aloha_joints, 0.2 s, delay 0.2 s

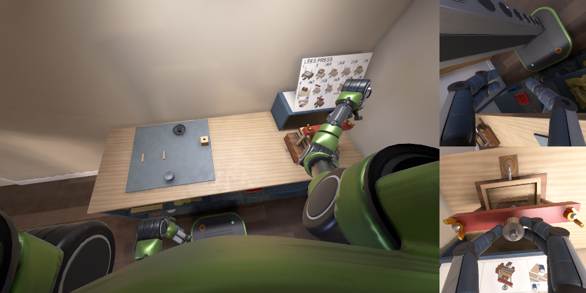R joints 43 40 73 -29 -84 -137, 516 -705 1090, 0 0 -100, 2 100 0, 26, tips 0 -23 145, 12 19 147, -12 22 146. L joints -2 -53 135 -1 -74 -131, 110 153 918, -32 -47 -82, 60 57 -56, 44, tips 0 31 146, 12 -30 147, -12 -30 147. Torso joints 737. Base. Head -9 60. Camera 97 -12 1726, 49 -7 -87, -15 -99 0
[-0.026, -0.925, 2.364, -0.009, -1.297, -2.279, 0.35, 0.000, 0.031, 0.146, 0.012, -0.030, 0.147, -0.012, -0.030, 0.147, 0.756, 0.702, 1.269, -0.499, -1.474, -2.389, 0.21, 0.000, -0.023, 0.145, 0.012, 0.019, 0.147, -0.012, 0.022, 0.146, 0.737, 0.000, 0.000, 0.000, -0.149, 1.049]

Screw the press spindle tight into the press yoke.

[-0.028, -0.925, 2.365, -0.010, -1.297, -2.278, 0.35, 0.000, 0.031, 0.146, 0.012, -0.030, 0.146, -0.012, -0.030, 0.146, 0.755, 0.703, 1.267, -0.503, -1.477, -2.382, 0.36, 0.000, -0.035, 0.145, 0.012, 0.034, 0.147, -0.012, 0.032, 0.146, 0.737, 0.000, 0.000, 0.000, -0.149, 1.049]
